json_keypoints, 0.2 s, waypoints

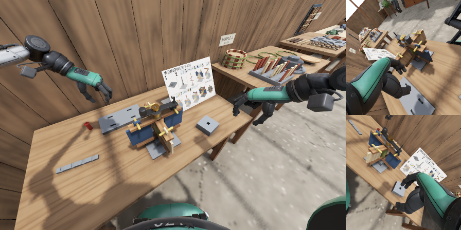R 381 -281 291, 0 1 -100, 76 64 0, 50, tips 15 14 124, 24 79 125, 6 79 125, -10 40 66, -21 39 59. L 529 283 274, -1 0 -100, -10 100 0, 43, tips 15 -18 124, 24 -75 125, 6 -75 125, -10 -40 66, -21 -39 59. Base. Head -3 41. Camera 123 -5 591, 68 -4 -73, -6 -100 1
{"right": {"points": [381.1, -281.8, 411.4, 354.4, -303.6, 291.3, 407.9, -258.5, 291.5], "thumb": [14.7, 14.4, 124.0], "index": [23.8, 79.3, 125.2], "middle": [6.1, 79.3, 124.9], "ring": [-9.7, 39.8, 66.0], "little": [-21.5, 39.2, 59.3]}, "left": {"points": [530.0, 283.1, 394.5, 525.6, 313.8, 274.4, 531.8, 251.5, 274.5], "thumb": [15.3, -17.8, 123.9], "index": [24.2, -75.3, 125.1], "middle": [6.2, -75.5, 124.6], "ring": [-10.0, -40.1, 66.0], "little": [-21.1, -39.5, 59.3]}, "base": [0.0, 0.0, 0.000], "head": [-0.059, 0.724]}

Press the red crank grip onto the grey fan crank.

{"right": {"points": [381.1, -281.7, 411.4, 354.4, -303.6, 291.3, 407.8, -258.6, 291.5], "index": [23.8, 79.4, 125.2], "middle": [6.1, 79.4, 124.8], "ring": [-9.8, 39.8, 66.0], "little": [-21.3, 39.3, 59.4]}, "left": {"points": [540.0, 312.7, 363.1, 531.3, 342.2, 243.0, 548.2, 281.8, 243.3], "thumb": [14.9, -18.3, 123.7], "index": [24.2, -75.1, 125.1], "middle": [6.3, -75.5, 124.6], "ring": [-10.1, -40.6, 65.3], "little": [-20.7, -39.4, 59.4]}, "base": [0.0, -0.1, 0.000]}
